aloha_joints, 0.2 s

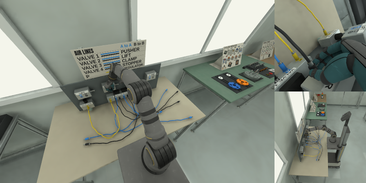R joints -3 41 4 65 23 62 -104, 596 107 223, 28 -22 -94, -6 97 -24, 8, tips 15 30 104, 21 51 105, 7 49 105. Torso joints 585. Base. Camera 13 127 759, 64 -28 -72, -40 -92 0
[-0.049, 0.721, 0.072, 1.132, 0.401, 1.084, -1.807, 0.10, 0.015, 0.030, 0.104, 0.021, 0.051, 0.105, 0.007, 0.049, 0.105, 0.585, 0.000, 0.000, 0.000]

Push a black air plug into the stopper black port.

[-0.051, 0.720, 0.070, 1.135, 0.401, 1.078, -1.802, 0.00, 0.015, 0.038, 0.102, 0.020, 0.047, 0.104, 0.006, 0.045, 0.104, 0.585, 0.000, 0.000, 0.000]
